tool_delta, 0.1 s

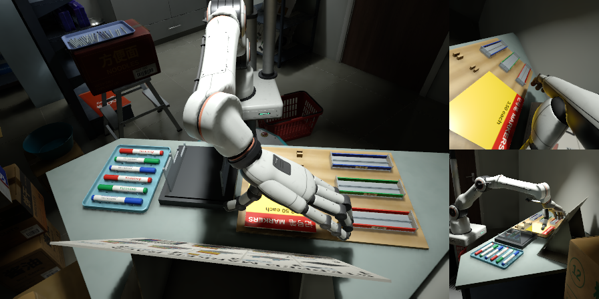R 90 541 341, -2 99 -13, 98 0 -18, 136, tips 22 -52 150, 30 184 148, 6 184 150, -18 185 144, -44 174 122. Base. Camera 593, -5 69 72, 100 7 0

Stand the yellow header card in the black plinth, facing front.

R501499504500500500500t500510509i500487512m500488512r500488512l503494507 B500500500
